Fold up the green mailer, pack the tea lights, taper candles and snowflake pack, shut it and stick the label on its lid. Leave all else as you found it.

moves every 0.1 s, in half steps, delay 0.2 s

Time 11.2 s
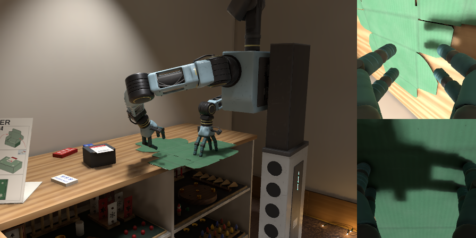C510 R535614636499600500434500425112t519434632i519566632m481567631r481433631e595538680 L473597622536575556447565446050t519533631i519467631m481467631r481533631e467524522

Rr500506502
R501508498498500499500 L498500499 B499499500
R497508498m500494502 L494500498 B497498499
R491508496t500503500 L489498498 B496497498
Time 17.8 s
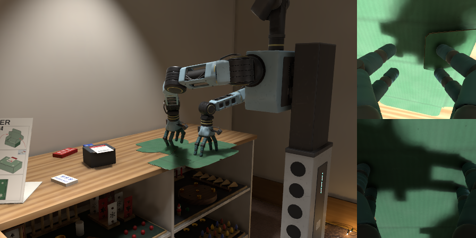C510 R536614636500600500433500425112t518434631i519565631m481566631r481434631e602539669 L496606648504597524434521428049t519532630i519467631m481467631r481533631e499519566

Rt500500499i500500499r500502500 L494488494t500500501
L488468485
Rr500501500 L485454476
L484442466t500501500e471456464
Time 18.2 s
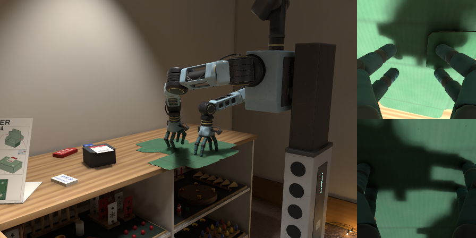C510 R536614636500600500433500425112t519434631i519565631m481566631r481435631e602539669 L496607649503597524434520428048t519532631i519467631m481467631r481533631e500520567

R502504501m500499501r500501501 L488438456499506502500t500501500e470452459
R502500501 L497442450499514504500e470450454
R499494502t500500501 L513454444498526511500
R497490505i500500501 L530472441497540515500
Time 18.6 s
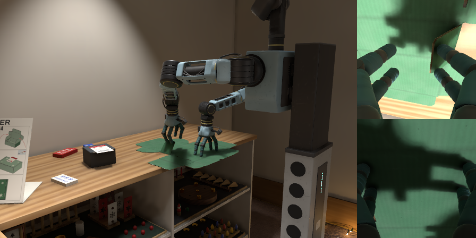C510 R536614636500600500433500425112t519434630i519566631m481566631r481435631e602539669 L493597643503597525433520429049t519533631i519467631m481467631r481533631e495513561

R491486511 L544488438495550518500
R482484517r500499500 L552500436495558523500
R473486523 L557506435493562524500
R465490532m500501500 L559508436495564526500e497474483
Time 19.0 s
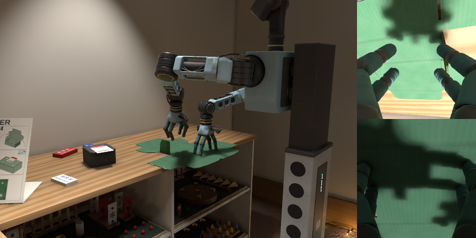C510 R535612637500600500433500426112t519434631i519566631m481565632r481435632e602539669 L498592633499597523416512447049t519533631i519467631m481467631r481533631e491506552

R460496536 L561510437495564526500e499476490
R459498537 L562512435493564524500e498488489
R461498537 L563516436493564524500e494506484
R465500532 L566520436494564527500
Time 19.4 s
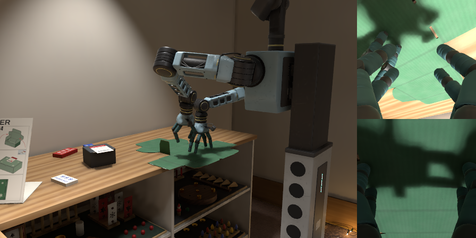C510 R528611643501600500433500425112t519434631i519566632m481566631r481434632e599538667 L508594622492597522402496483049t519533631i519467631m481467631r481533631e490501548

R472504525 L573532436493562529500e499520509
R482508517 L581544439492560531500e504538527
R491512511 L589556441491558532500e513554549
R497516505e497506493 L592566444492556533500e528558571
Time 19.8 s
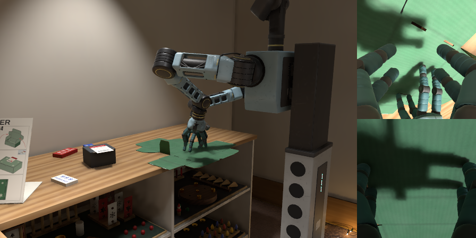C510 R522611648501600500433500425112t519434631i519566632m481567631r481434632e595537665 L520598611484596523405479521049t519533631i519467631m481467631r481533631e490502547

R502516501e494502494 L586564449493550532500e536566576
R503512499 L577558455494542527500e535576559
R503510499 L560544468496532521500e530566541
R503510499500498500500i500500499m500499500 L535526480
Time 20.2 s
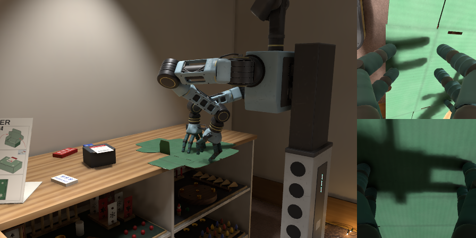C510 R521613649500600500433500425112t519434631i519566632m481567631r481434631e593537663 L533608602474593525420465549049t519533631i519467631m481467631r481533631e494512558

Rr500500499
hold
Rm500498500
hold
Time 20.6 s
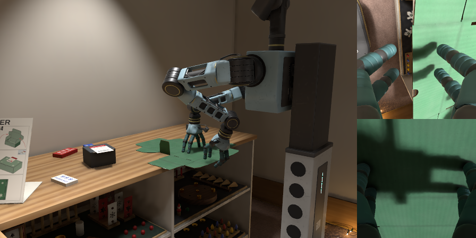C510 R521614649500600500434500425112t519434631i519566631m481567631r481433631e593537663 L541614598469591527431459560049t519533631i519467631m481467631r481533631e498521563

Rt500501500m500498500
Ri500499501r500501501
R503508499 L499500502
hold
Rm500497501
Rr500502501
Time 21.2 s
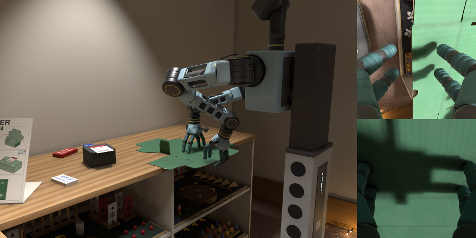C510 R521614649500600500434500425112t519433631i519566631m481567630r481433631e593537663 L541614598470591527431459560049t519533631i519467631m481467631r481533631e498521563

Rt500502500
Rm500498502
Ri500499501 L500500500
Rm500497502 L494504506504500505500e499508497
Rt500501501 L485508512508502510500e502520494
Rr500502501 L478512519513502513500e497528486
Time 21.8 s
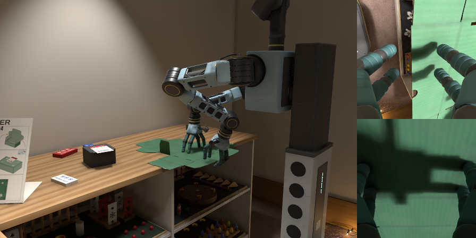C510 R521614649500600500434500425112t519434630i519567631m481567631r481433631e593537663 L540614598469591527431459560049t519533631i519467631m481467631r481533631e498521563

L475512524515500517500e498538482
L475506524515500517500e499536483
Rt499502501r500503501 L477494521513500516500e498524484
L483478515509500511500
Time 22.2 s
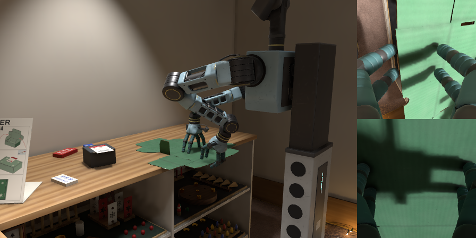C510 R521614649500600500434500425112t519434631i519566631m481567631r481433631e593537663 L536616602462586533435449557049t519533631i519467631m481467631r481533631e498525561

Ri500498500m500496501 L489462509
Rt500502501i500498500 L488448511502500501500
L485438516498500496500i500503500m500503500
L476438525492500490500i500504500m500505500
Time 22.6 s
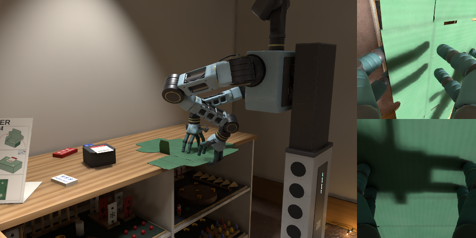C510 R521614649500600500434500425112t518434631i519566631m481566631r481434631e593537663 L534612604457582537439443555052t519533631i519464631m481464631r481533631e497527559

L466442533487498484500i500506500
L458452542482498481500m500507500
L452462547481500478500i500507499m500507499
L447476551481500478500i500507499m500508499
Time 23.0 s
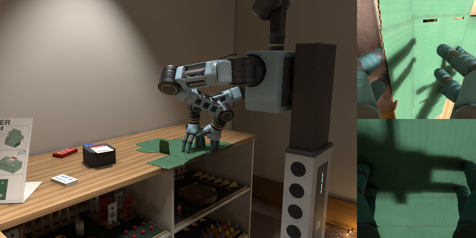C510 R520613649500600500433500425112t518434631i519567631m481566631r481434631e593537663 L529602608463587533435450558053t519533631i519464631m481463631r481533631e493519556

Ri500497501 L447488551481500478500i500508499
Rm500498501 L451500549483498479500m500508499
Ri500497502 L455508547484500480500i500507499m500508499
L461516541486500481500m500508499
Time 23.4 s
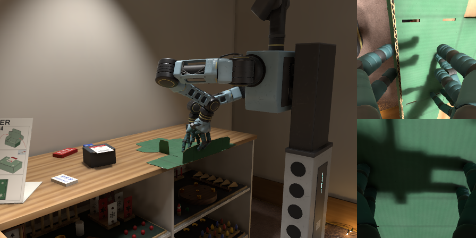C510 R520614649500600500433500425112t518434631i519566630m481566631r481434631e593537663 L521598615475594521430467563051t519533631i519466631m481465631r481533631e491511552

Rt500502501r500503502 L465520535488500485500
L473516526492500487500
L482510520494500491500i500505500
Rr500503501 L494498506m500507500
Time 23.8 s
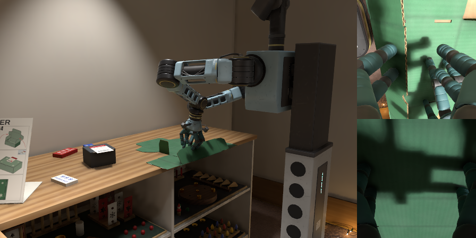C510 R521614649500600500433500425112t518434631i519567631m481566631r481434631e593537663 L514602621485598513427480565049t519533631i519468631m481467631r481533631e492512553

L505482496m500506500
L517464485i500503500
Ri500496501 L528448475500498500500m500504500e491468485
L529444459498490496500i500501500m500503500e490466472
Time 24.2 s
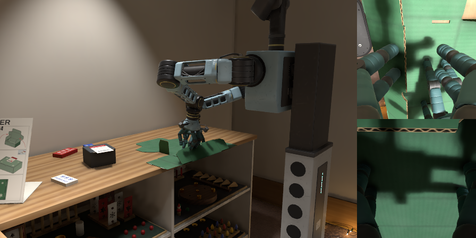C510 R520614649500600500433500425112t518434631i519567631m481566631r481434631e593537663 L513601622488599510426484566046t519533631i519470631m481470631r481533631e492513554

L525450444497482493500i500498500m500501500e488468463
L516466424497468491500i500496500
Rr500503500 L507482409495456489500m500498500
Rt500501500 L500498395493444488500m500496500
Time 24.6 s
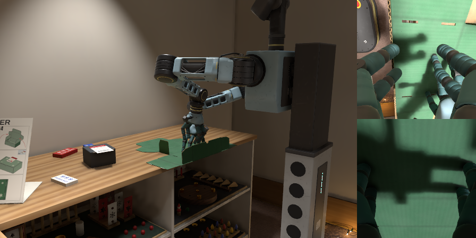C510 R520614649500600500433500425112t518434631i519566631m481566631r481434631e593537663 L518592615489599509422486560046t519533631i519470631m481471631r481533631e490507549

L493510383493438488500m500496500
L491518379494434487500
L491526384494434487500
Rr500503502 L492540399495442489500
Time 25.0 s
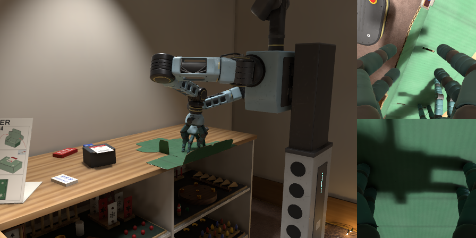C510 R520614649500600500433500425112t518434631i519566631m481566631r481434630e593537663 L517592596493600504406492532049t519533631i519468631m481468631r481533631e487507535

L491556420496454492500
Rr500504502 L488570453496470495500
L481574485498482496500e501526506
L472564510e497516527
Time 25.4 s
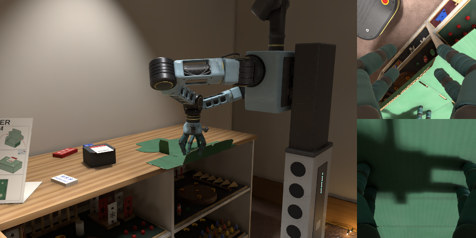C510 R520614649500600500433500425112t518434631i519566631m481566631r481434631e593537663 L515599579499600501400499500049t519533631i519467631m481468631r481533631e488511517

Ri500496502 L462546525
L456522533
L452502540
L456486545
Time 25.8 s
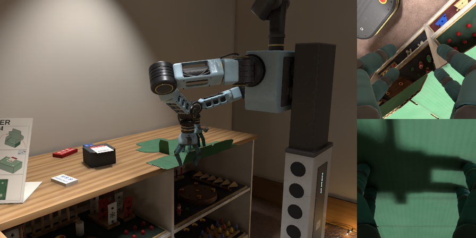C510 R520614649500600500433500425112t519434631i519566631m481566631r481434631e593537663 L510610581501600500400501494049t519533631i519467631m481468631r481533631e488515519

L463478550
L473474556
Rt501501501m500499500 L484476561
Ri500496501 L498480565
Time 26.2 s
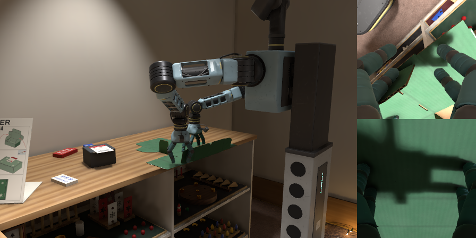C510 R520614649500600500433500425112t518434631i519566631m481566631r481434631e593537663 L502608588501600500400501494049t519533631i519467631m481467631r481533631e487514524

L512484565
Rt500502501i500496501 L526490563m500499500
Rm500499501 L537496560e509504563
L541504554m500498500e511508563
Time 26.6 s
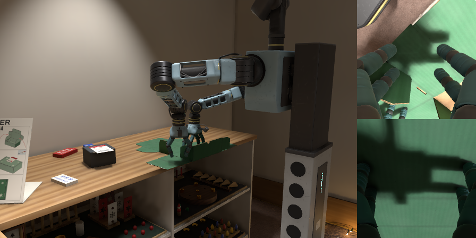C510 R520614649500600500434500425112t519434631i519566631m481566631r481434631e593537663 L501605598500600500400500494049t519533631i519467631m481468631r481533631e487514532

L545510549e512510558
L541514544e514512555
L537516541e516518552
L532514538e517516547
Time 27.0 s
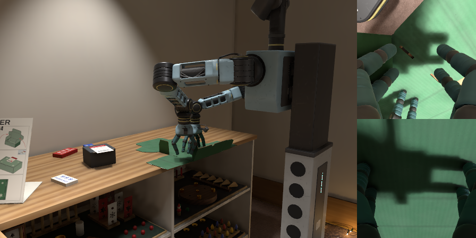C510 R520614649500600500434500425112t519434631i519566631m481566631r481434631e593537663 L508606609500600500400500494049t519533631i519467631m481467631r481533631e489515543

Rt500502500r500504502 L533514534
L528508526
L524504518i500497501m500501500
L512496510
